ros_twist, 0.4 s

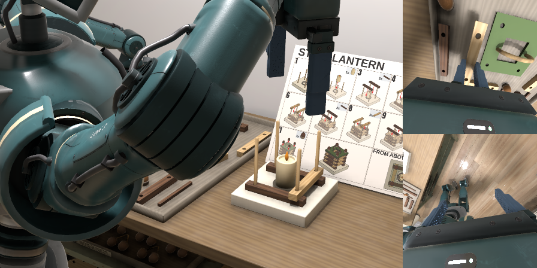R 312 -279 507, 0 0 -100, 0 -100 0, 110. L 262 626 64, -1 1 -100, 61 -80 -1, 19. Base. Camera 17 -953 799, 23 87 -44, 96 -26 -1

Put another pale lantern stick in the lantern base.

right_twist: {linear: {x: 0.000, y: 0.000, z: 0.000}, angular: {x: 0.00, y: 0.00, z: 0.00}}
right_gripper: {position: 0.110}
left_twist: {linear: {x: 0.099, y: -0.142, z: 0.152}, angular: {x: -0.01, y: -0.01, z: 0.04}}
left_gripper: {position: 0.000}
cmd_vel: {linear: {x: 0.000, y: 0.000}, angular: {z: 0.000}}
